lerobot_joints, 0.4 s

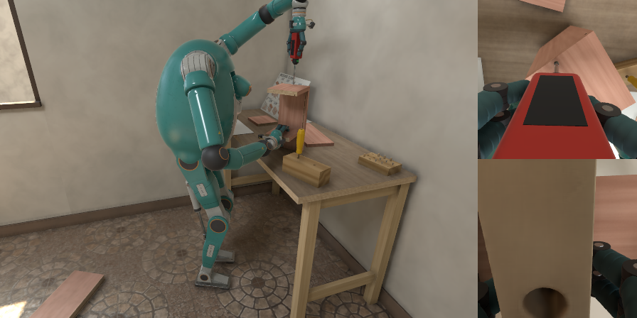R joints 19 39 -53 109 0 8 31, 364 28 864, 46 89 0, -1 0 100, 11, tips 0 -15 144, 12 13 146, -12 13 146. L joints 126 57 -80 95 -55 98 1, 394 96 1222, 0 -3 -100, 41 -91 3, 34, tips 0 25 144, 12 -27 145, -12 -27 145. Torso joints 485. Base. Camera 234 -1325 1325, -6 91 -41, 100 7 1
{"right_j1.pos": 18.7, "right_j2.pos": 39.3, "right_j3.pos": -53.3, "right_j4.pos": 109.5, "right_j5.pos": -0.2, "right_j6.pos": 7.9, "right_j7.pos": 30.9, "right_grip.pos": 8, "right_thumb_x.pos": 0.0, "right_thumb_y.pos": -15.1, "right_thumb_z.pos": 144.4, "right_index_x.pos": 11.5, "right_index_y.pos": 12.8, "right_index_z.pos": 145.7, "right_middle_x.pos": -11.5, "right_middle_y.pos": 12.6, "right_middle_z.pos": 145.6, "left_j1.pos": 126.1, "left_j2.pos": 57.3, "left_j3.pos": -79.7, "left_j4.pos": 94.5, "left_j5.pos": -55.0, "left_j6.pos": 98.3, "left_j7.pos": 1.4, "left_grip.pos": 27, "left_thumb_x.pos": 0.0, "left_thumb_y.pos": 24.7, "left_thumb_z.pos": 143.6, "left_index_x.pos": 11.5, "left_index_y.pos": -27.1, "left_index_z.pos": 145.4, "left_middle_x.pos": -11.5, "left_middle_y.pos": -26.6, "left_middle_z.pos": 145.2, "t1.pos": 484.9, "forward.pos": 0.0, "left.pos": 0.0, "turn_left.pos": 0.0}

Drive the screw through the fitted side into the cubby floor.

{"right_j1.pos": 19.2, "right_j2.pos": 39.5, "right_j3.pos": -53.3, "right_j4.pos": 109.8, "right_j5.pos": -0.1, "right_j6.pos": 7.5, "right_j7.pos": 31.0, "right_grip.pos": 0, "right_thumb_x.pos": 0.0, "right_thumb_y.pos": 26.3, "right_thumb_z.pos": 114.2, "right_index_x.pos": 11.5, "right_index_y.pos": -23.3, "right_index_z.pos": 122.3, "right_middle_x.pos": -11.5, "right_middle_y.pos": -21.3, "right_middle_z.pos": 124.9, "left_j1.pos": 124.9, "left_j2.pos": 57.4, "left_j3.pos": -80.1, "left_j4.pos": 96.2, "left_j5.pos": -55.8, "left_j6.pos": 96.9, "left_j7.pos": 1.3, "left_grip.pos": 16, "left_thumb_x.pos": 0.0, "left_thumb_y.pos": -19.9, "left_thumb_z.pos": 115.1, "left_index_x.pos": 11.5, "left_index_y.pos": 11.4, "left_index_z.pos": 129.2, "left_middle_x.pos": -11.5, "left_middle_y.pos": 11.5, "left_middle_z.pos": 128.8, "t1.pos": 484.2, "forward.pos": 0.0, "left.pos": 0.1, "turn_left.pos": 0.0}
